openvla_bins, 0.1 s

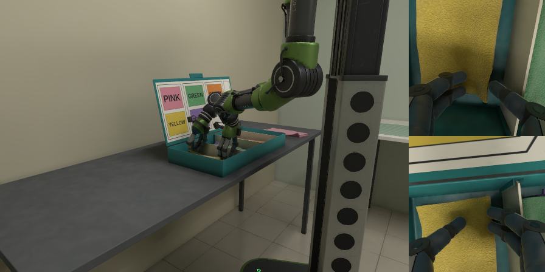R -46 56 1269, -25 86 44, 63 -20 75, 29, tips 0 -24 146, 12 22 147, -12 22 146. L 96 83 1159, -13 94 32, 62 -17 76, 30, tips 0 25 145, 12 -22 147, -12 -22 147. Base. Camera 399, 0 -97 -23

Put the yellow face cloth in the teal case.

128 124 127 128 128 128 77 128 125 128 128 131 128 128 132 128 128 125 127 128 128 128 82 128 132 129 128 125 128 128 124 128 128 128 128
